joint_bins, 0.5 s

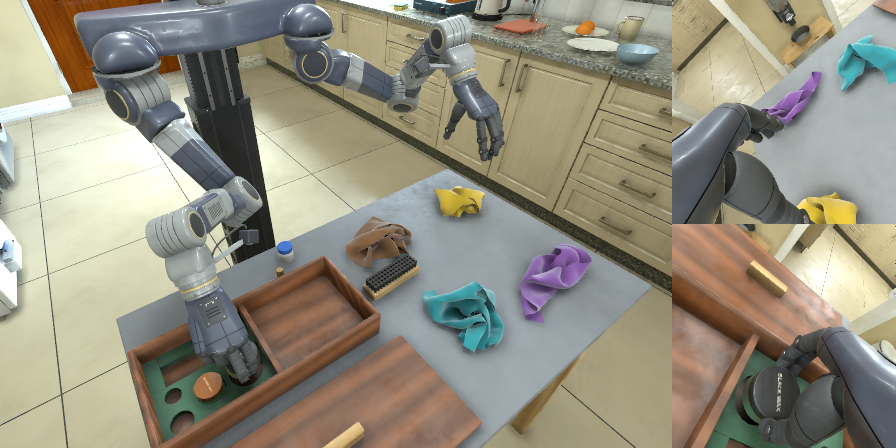R joints -28 45 51 89 -19 -83 -29, 586 -235 70, 0 0 -100, 100 0 0, 51, tips 15 13 124, 24 79 126, 6 78 125, -10 43 56, -22 42 51. L joints 71 67 -48 102 61 -96 10, 474 389 229, 0 0 -100, -100 0 0, 96, tips 15 12 123, 21 -106 124, 4 -106 125, -13 -107 122, -28 -104 102. Torso joints 539. Base. Camera 975 -264 654, -65 39 -65, 53 85 -3

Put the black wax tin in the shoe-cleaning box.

127 125 129 127 130 132 128 96 128 128 128 128 128 128 128 128 128 128 128 128 128 128 128 128 128 128 128 128 128 128 255 128 128 128 128 128 128 128 128 128 128 128 128 128 128 128 128 128 128 128
